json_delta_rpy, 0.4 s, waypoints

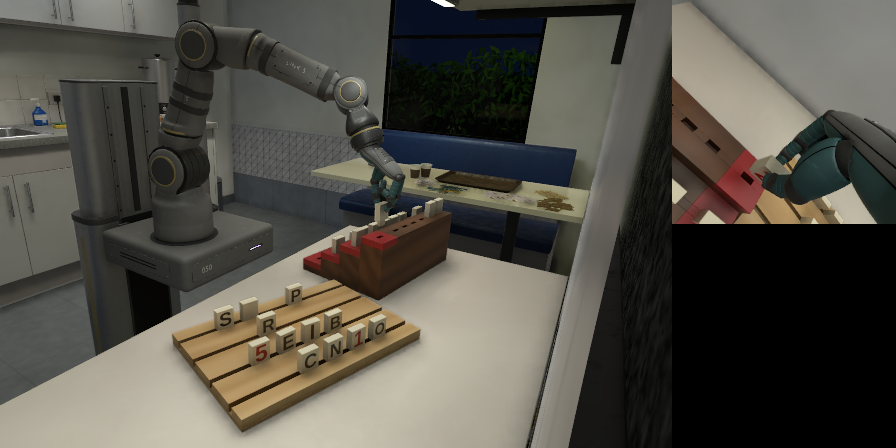R 505 116 1040, -13 3 -99, 98 -15 -13, 3, tips 13 28 104, 13 50 105, 6 37 53. Base. Camera 842 -627 1274, -48 81 -32, 85 52 4

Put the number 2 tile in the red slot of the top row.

{"arm": {"position": {"x": 1.1, "y": -0.7, "z": -24.3}, "rotation": {"roll": 1.2, "pitch": 5.7, "yaw": -3.1}, "grip": 0.00, "thumb": {"thumb_x": 0.8, "thumb_y": 7.0, "thumb_z": -1.9}, "index": {"index_x": 0.9, "index_y": -7.5, "index_z": -2.0}, "middle": {"middle_x": -0.1, "middle_y": 0.0, "middle_z": -0.1}}, "base": {"forward": -0.1, "left": 0.1, "turn_left": 0.0}}
